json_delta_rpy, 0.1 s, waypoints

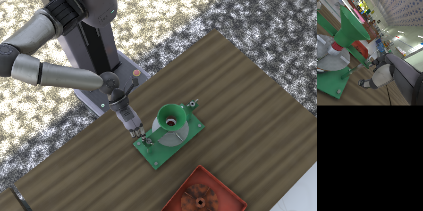R 522 -255 155, 30 -8 -95, 92 -25 31, 31, tips 12 10 105, 11 71 105, 5 37 63, -8 34 56. Base. Camera 771 -437 1139, -25 28 -93, 74 67 0

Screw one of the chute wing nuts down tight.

{"arm": {"position": {"x": -1.3, "y": 9.2, "z": 0.1}, "rotation": {"roll": 0.0, "pitch": -0.1, "yaw": 0.4}, "grip": 0.35, "thumb": {"thumb_x": 0.1, "thumb_y": 0.0, "thumb_z": 0.0}, "index": {"index_x": 2.7, "index_y": -7.5, "index_z": 0.5}, "middle": {"middle_x": 0.0, "middle_y": 0.7, "middle_z": -0.3}, "ring": {"ring_x": 0.0, "ring_y": 0.1, "ring_z": 0.0}}}
